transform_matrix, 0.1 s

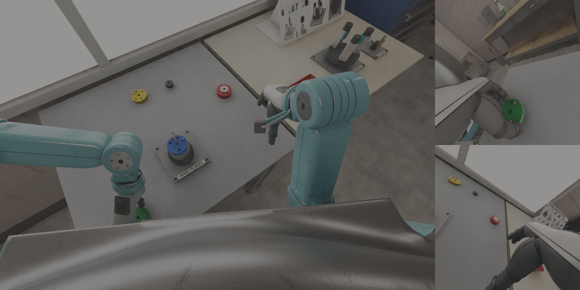R 380 -156 961, -1 0 -100, 100 0 -1, 96, tips 15 -12 123, 21 106 124, 4 106 125. L 195 204 823, 0 0 -100, 98 -22 0, 51, tips 15 -15 124, 21 -81 125, 4 -81 125. Base. Camera 125 -6 1358, 44 -4 -90, -9 -100 0
right matrix: 0.000 1.000 -0.007 0.380 1.000 0.000 0.002 -0.156 0.002 -0.007 -1.000 0.961; gripper: 0.096; thumb: 0.015 -0.012 0.123; index: 0.021 0.106 0.124; middle: 0.004 0.106 0.125
left matrix: 0.220 0.976 -0.004 0.195 0.976 -0.220 0.004 0.204 0.003 -0.005 -1.000 0.823; gripper: 0.051; thumb: 0.015 -0.015 0.124; index: 0.021 -0.081 0.125; middle: 0.004 -0.081 0.125
base: 0.000 0.000 0.000

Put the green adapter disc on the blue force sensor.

right matrix: 0.000 1.000 -0.007 0.380 1.000 0.000 0.001 -0.156 0.001 -0.007 -1.000 0.961
left matrix: 0.012 1.000 -0.005 0.198 1.000 -0.012 0.003 0.201 0.003 -0.005 -1.000 0.853; gripper: 0.036; thumb: 0.017 -0.045 0.117; index: 0.020 -0.059 0.121; middle: 0.005 -0.069 0.123
